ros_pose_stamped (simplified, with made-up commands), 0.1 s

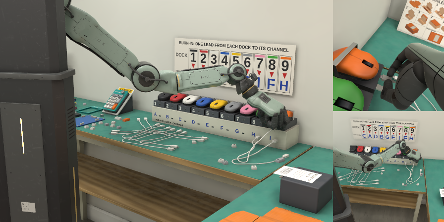R 338 -750 84, 26 -19 -95, -53 -85 2, 1, tips 22 41 128, 24 69 131, 8 54 76, -14 52 67. Base. Camera -1298 -672 552, 95 20 -24, 21 -98 0
pose: {position: {x: 0.3377, y: -0.7501, z: 0.0836}, orientation: {x: 0.950, y: -0.268, z: 0.152, w: 0.055}}
gripper: {position: 0.0013}
thumb: {thumb_x: 0.0224, thumb_y: 0.0412, thumb_z: 0.1285}
index: {index_x: 0.0242, index_y: 0.0689, index_z: 0.1312}
middle: {middle_x: 0.0082, middle_y: 0.0541, middle_z: 0.0755}
ring: {ring_x: -0.0136, ring_y: 0.0521, ring_z: 0.0673}
base: {forward: 0.0000, left: 0.0000, turn_left: 0.000}

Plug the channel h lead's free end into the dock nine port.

pose: {position: {x: 0.3405, y: -0.7507, z: 0.0842}, orientation: {x: 0.950, y: -0.267, z: 0.152, w: 0.056}}
gripper: {position: 0.0000}
thumb: {thumb_x: 0.0244, thumb_y: 0.0582, thumb_z: 0.1195}
index: {index_x: 0.0272, index_y: 0.0529, index_z: 0.1212}
middle: {middle_x: 0.0082, middle_y: 0.0541, middle_z: 0.0756}
ring: {ring_x: -0.0136, ring_y: 0.0521, ring_z: 0.0674}
base: {forward: 0.0001, left: 0.0000, turn_left: 0.000}
